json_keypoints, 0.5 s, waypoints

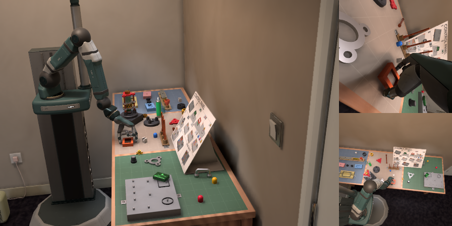R 326 401 17, 44 -1 -90, 4 100 0, 44, tips 15 6 125, 16 87 125, 6 43 74. Base. Camera 2133 413 867, -92 11 -36, 13 99 -4
{"arm": {"points": [272.9, 402.4, 124.5, 324.2, 368.8, 16.6, 326.8, 432.6, 16.8], "thumb": [15.3, 6.4, 124.7], "index": [15.5, 87.1, 125.5], "middle": [6.2, 43.3, 74.2]}, "base": [0.0, 0.0, 0.000]}

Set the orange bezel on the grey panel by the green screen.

{"arm": {"points": [272.7, 402.7, 124.5, 324.3, 374.4, 16.6, 326.5, 427.0, 16.7], "thumb": [15.3, 13.1, 124.7], "index": [15.6, 76.9, 125.5], "middle": [6.2, 43.3, 73.9]}, "base": [-0.2, 0.0, 0.000]}
